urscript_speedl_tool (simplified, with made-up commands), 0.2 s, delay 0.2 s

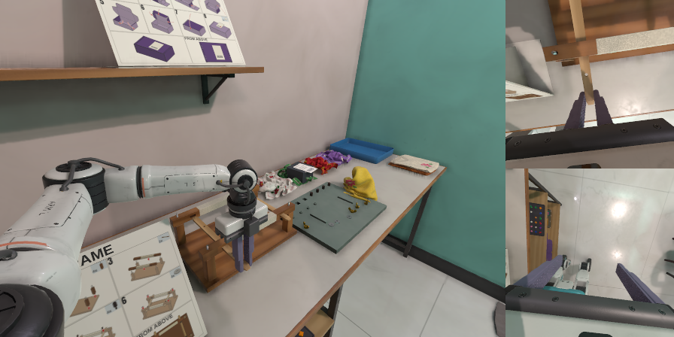R 356 195 27, 0 100 0, 66 0 -75, 128. L -24 487 467, 1 100 -1, 76 0 66, 19. Base. Head 49 24. Camera 611, 0 41 91, 100 0 0

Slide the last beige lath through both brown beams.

right: speedl(in_tool([0.000, 0.000, 0.000, 0.00, 0.00, 0.00]), a=5)
right: rq_move(0)
left: speedl(in_tool([0.004, 0.000, 0.000, 0.00, 0.00, 0.00]), a=5)
left: rq_move(255)
set_base([0.000, 0.000, 0.00])
set_head([0.00, 0.00])
